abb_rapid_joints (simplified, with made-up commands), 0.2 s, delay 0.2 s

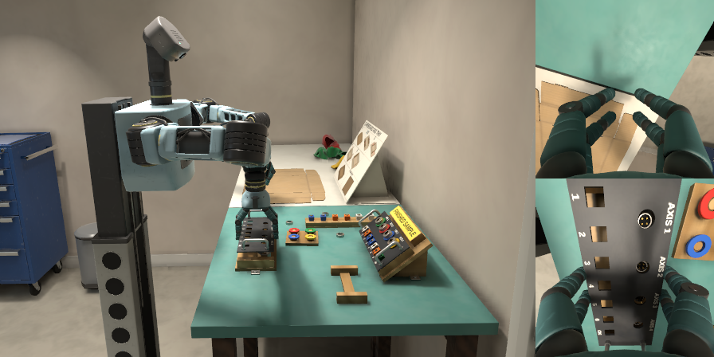R joints 96 32 -112 127 82 -72 95, 322 -68 56, 0 0 -100, 100 0 0, 93, tips 19 -55 132, 19 55 133, -19 55 133, -19 -55 133. L joints 121 93 -127 139 -96 87 -115, 318 308 111, 0 0 -100, -95 -30 0, 24, tips 19 20 131, 19 -20 131, -19 -20 131, -19 19 131. Torso joints 722. Base. Camera 394 -1336 561, -3 97 -26, 100 2 -3
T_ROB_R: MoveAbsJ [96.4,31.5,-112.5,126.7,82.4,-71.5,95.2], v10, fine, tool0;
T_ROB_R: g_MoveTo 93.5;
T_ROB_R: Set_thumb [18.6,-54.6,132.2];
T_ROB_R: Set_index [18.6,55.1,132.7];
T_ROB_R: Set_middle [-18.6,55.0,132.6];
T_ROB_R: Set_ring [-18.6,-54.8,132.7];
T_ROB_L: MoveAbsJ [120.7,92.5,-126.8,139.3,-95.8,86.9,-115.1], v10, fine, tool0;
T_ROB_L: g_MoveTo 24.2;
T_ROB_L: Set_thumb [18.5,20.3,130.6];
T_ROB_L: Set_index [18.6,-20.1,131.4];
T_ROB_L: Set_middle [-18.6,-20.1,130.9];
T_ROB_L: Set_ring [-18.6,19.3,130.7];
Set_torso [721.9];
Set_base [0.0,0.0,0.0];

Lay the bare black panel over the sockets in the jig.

T_ROB_R: MoveAbsJ [94.8,31.1,-113.8,126.1,80.1,-70.5,95.6], v40, fine, tool0;
T_ROB_R: g_MoveTo 78.9;
T_ROB_R: Set_thumb [18.6,-27.3,133.2];
T_ROB_R: Set_index [18.6,11.0,130.5];
T_ROB_R: Set_middle [-18.6,11.9,130.5];
T_ROB_R: Set_ring [-18.6,-11.7,130.6];
T_ROB_L: g_MoveTo 24.7;
T_ROB_L: Set_index [18.6,-20.0,131.4];
T_ROB_L: Set_ring [-18.6,19.2,130.4];
Set_base [0.1,-0.2,0.0];
